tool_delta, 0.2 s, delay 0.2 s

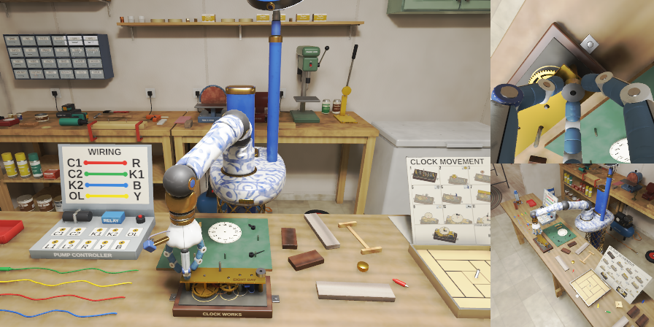R -152 553 638, -1 100 -1, -19 0 98, 23, tips 0 -19 146, 19 9 146, -16 10 146. Base. Camera 651, 0 38 93, 100 0 0

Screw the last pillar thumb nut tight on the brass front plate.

R500501500500500414504t500499500i501501500m498501500 B500500500
